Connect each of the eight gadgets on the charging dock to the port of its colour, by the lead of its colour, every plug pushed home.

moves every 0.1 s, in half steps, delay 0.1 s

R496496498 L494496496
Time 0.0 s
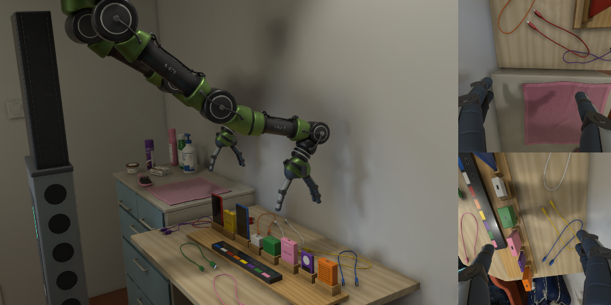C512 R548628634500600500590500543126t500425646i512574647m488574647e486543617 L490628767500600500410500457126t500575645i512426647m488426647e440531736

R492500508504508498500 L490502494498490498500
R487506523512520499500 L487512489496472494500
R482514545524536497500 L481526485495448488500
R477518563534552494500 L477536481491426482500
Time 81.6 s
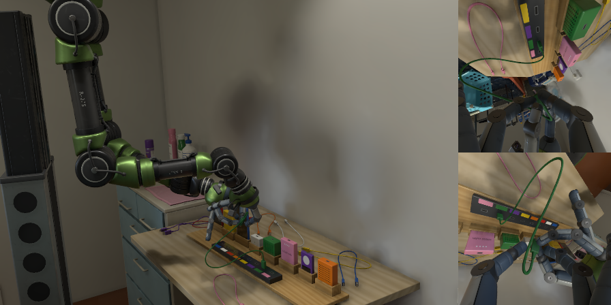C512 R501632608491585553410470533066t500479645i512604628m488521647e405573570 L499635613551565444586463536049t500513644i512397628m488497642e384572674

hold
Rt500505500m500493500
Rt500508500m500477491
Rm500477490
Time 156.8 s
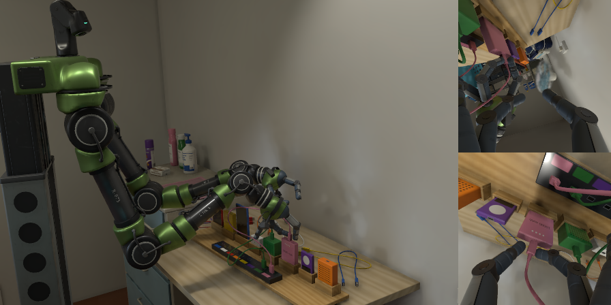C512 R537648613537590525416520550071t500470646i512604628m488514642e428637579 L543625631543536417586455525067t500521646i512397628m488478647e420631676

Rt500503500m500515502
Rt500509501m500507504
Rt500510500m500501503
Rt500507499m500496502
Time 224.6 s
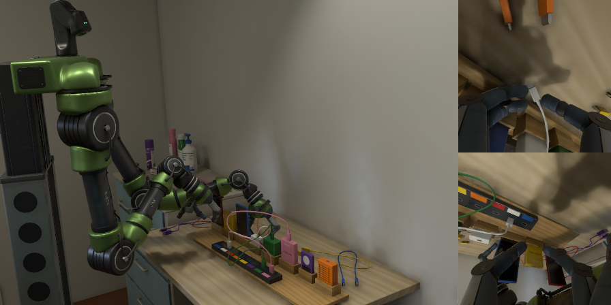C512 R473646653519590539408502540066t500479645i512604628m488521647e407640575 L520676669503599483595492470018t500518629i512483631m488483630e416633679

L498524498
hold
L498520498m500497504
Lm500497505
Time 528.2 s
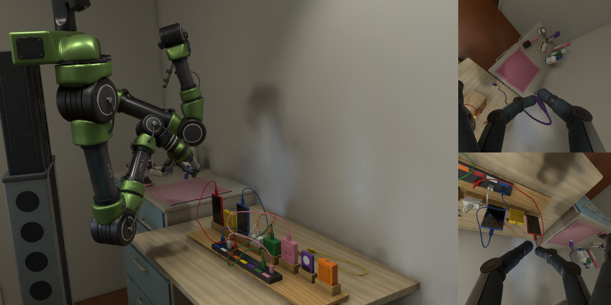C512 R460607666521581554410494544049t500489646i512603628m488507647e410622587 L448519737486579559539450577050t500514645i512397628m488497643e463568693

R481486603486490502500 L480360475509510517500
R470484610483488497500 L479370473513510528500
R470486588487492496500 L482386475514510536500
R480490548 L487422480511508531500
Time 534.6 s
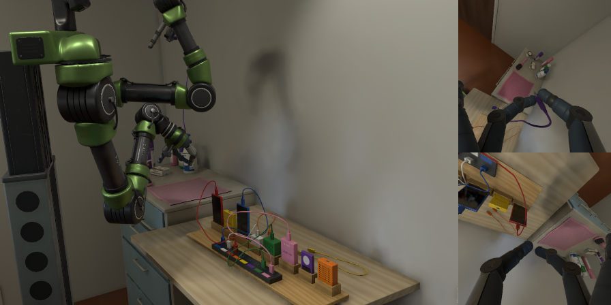C512 R455603687521585548408501538049t500489646i512603628m488507647e413616607 L443490731473568568557454568050t500514645i512397628m488497643e472543680

hold
hold
hold
hold
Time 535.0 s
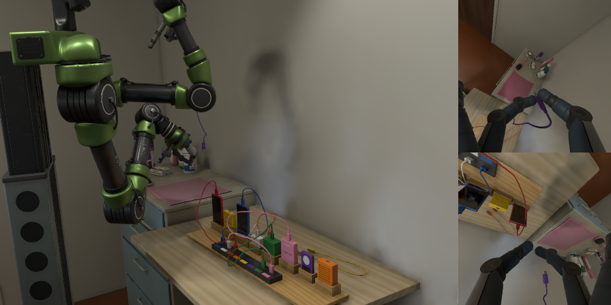C512 R455603687521585548408501538049t500489646i512603628m488507647e413616607 L443490731473568568557454568050t500514645i512397628m488497643e472543680

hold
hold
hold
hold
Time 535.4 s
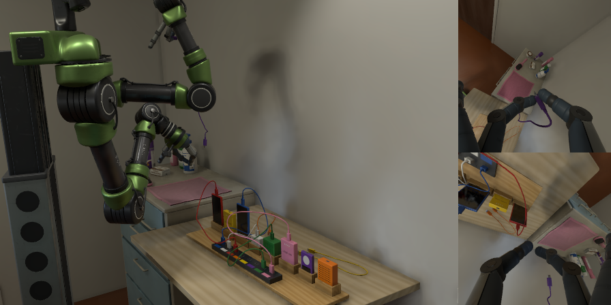C512 R455603687521585548408501538049t500489646i512603628m488507647e413616607 L443490731473568568557454568050t500514645i512397628m488497643e472543680

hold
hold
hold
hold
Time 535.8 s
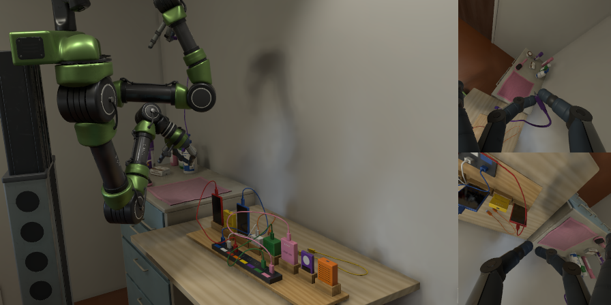C512 R455603687521585548408501538049t500489646i512603628m488507647e413616607 L443490731473568568557454568050t500514645i512397628m488497643e472543680

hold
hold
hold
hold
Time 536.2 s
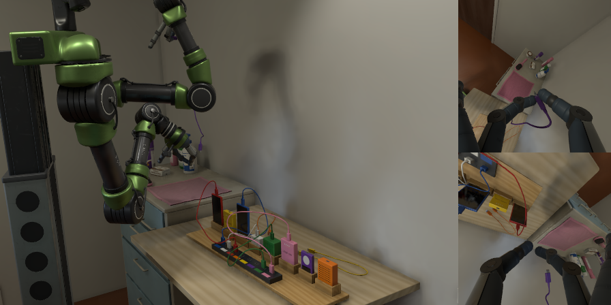C512 R455603687521585548408501538049t500489646i512603628m488507647e413616607 L443490731473568568557454568050t500514645i512397628m488497643e472543680

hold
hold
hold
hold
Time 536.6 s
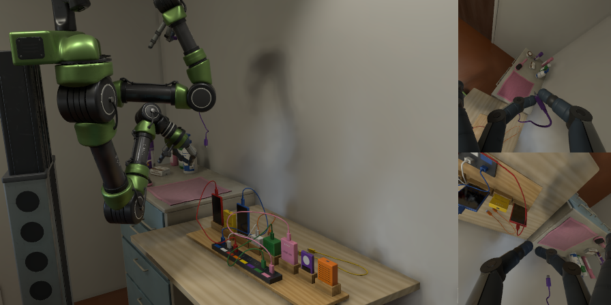C512 R455603687521585548408501538049t500489646i512603628m488507647e413616607 L443490731473568568557454568050t500514645i512397628m488497643e472543680

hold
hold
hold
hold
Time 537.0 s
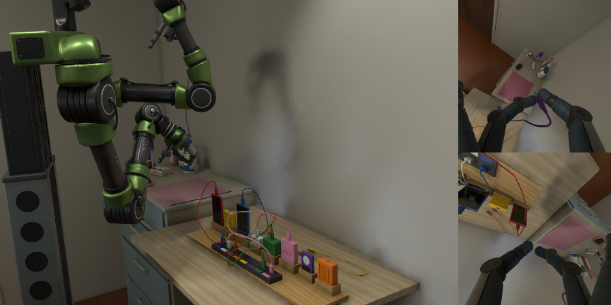C512 R455603687521585548408501538049t500489646i512603628m488507647e413616607 L443490731473568568557454568050t500514645i512397628m488497643e472543680

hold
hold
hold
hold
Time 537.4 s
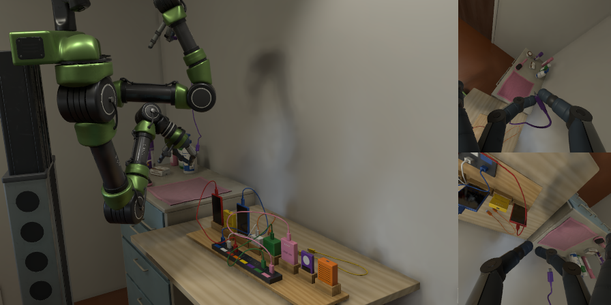C512 R455603687521585548408501538049t500489646i512603628m488507647e413616607 L443490731473568568557454568050t500514645i512397628m488497643e472543680

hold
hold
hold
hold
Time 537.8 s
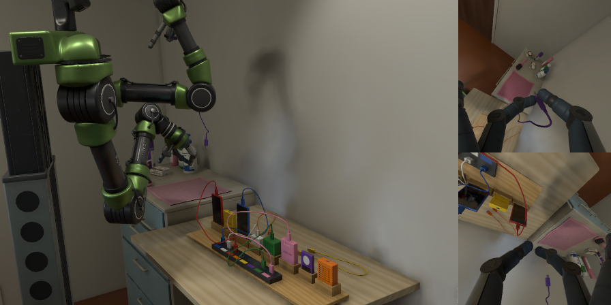C512 R455603687521585548408501538049t500489646i512603628m488507647e413616607 L443490731473568568557454568050t500514645i512397628m488497643e472543680

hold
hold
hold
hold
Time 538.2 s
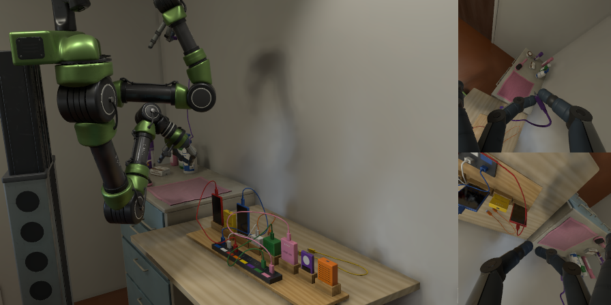C512 R455603687521585548408501538049t500489646i512603628m488507647e413616607 L443490731473568568557454568050t500514645i512397628m488497643e472543680

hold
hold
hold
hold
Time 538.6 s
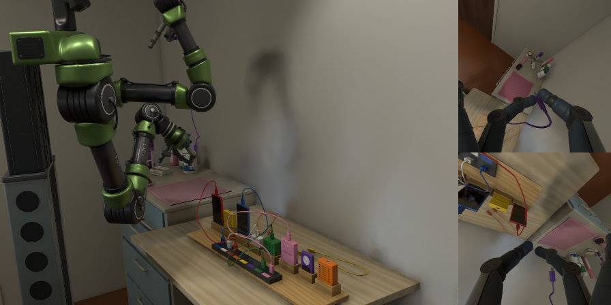C512 R455603687521585548408501538049t500489646i512603628m488507647e413616607 L443490731473568568557454568050t500514645i512397628m488497643e472543680

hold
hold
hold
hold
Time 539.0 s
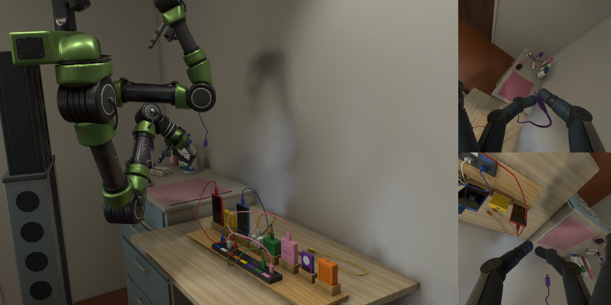C512 R455603687521585548408501538049t500489646i512603628m488507647e413616607 L443490731473568568557454568050t500514645i512397628m488497643e472543680

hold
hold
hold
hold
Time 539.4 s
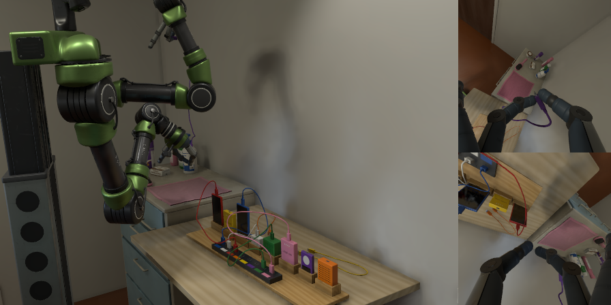C512 R455603687521585548408501538049t500489646i512603628m488507647e413616607 L443490731473568568557454568050t500514645i512397628m488497643e472543680

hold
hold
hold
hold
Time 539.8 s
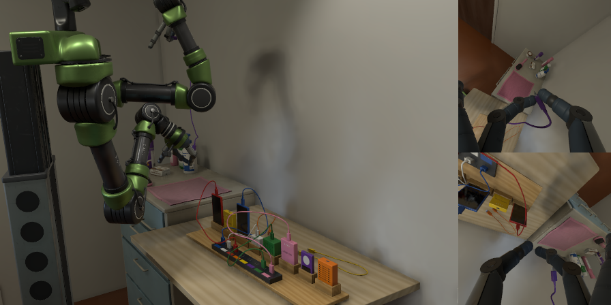C512 R455603687521585548408501538049t500489646i512603628m488507647e413616607 L443490731473568568557454568050t500514645i512397628m488497643e472543680

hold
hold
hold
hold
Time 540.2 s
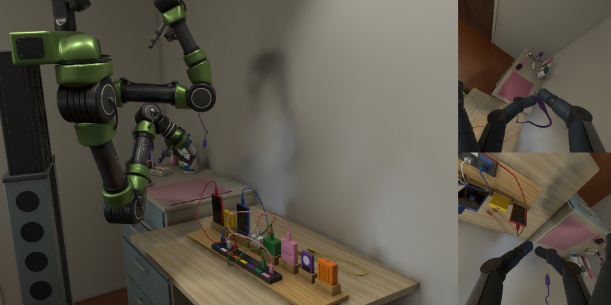C512 R455603687521585548408501538049t500489646i512603628m488507647e413616607 L443490731473568568557454568050t500514645i512397628m488497643e472543680

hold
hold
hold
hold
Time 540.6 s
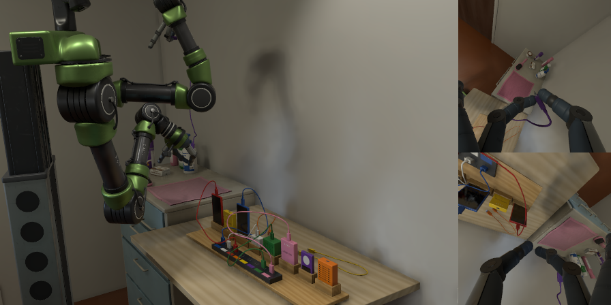C512 R455603687521585548408501538049t500489646i512603628m488507647e413616607 L443490731473568568557454568050t500514645i512397628m488497643e472543680

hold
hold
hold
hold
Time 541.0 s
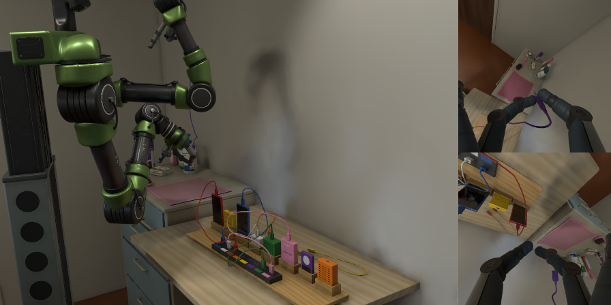C512 R455603687521585548408501538049t500489646i512603628m488507647e413616607 L443490731473568568557454568050t500514645i512397628m488497643e472543680

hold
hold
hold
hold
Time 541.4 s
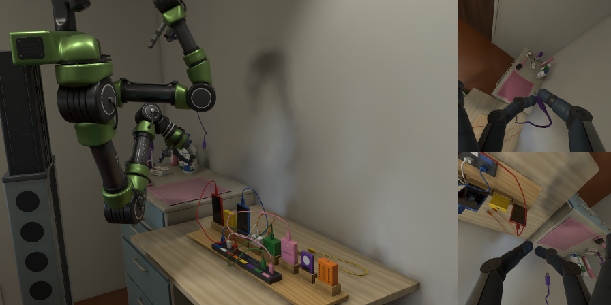C512 R455603687521585548408501538049t500489646i512603628m488507647e413616607 L443490731473568568557454568050t500514645i512397628m488497643e472543680

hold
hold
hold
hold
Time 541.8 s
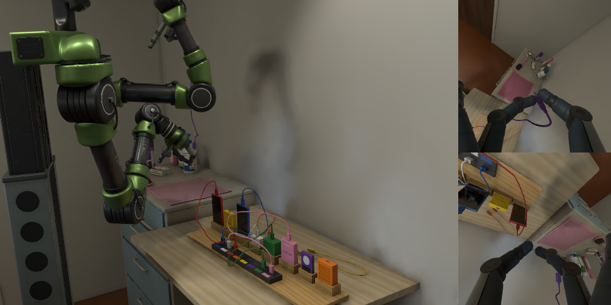C512 R455603687521585548408501538049t500489646i512603628m488507647e413616607 L443490731473568568557454568050t500514645i512397628m488497643e472543680

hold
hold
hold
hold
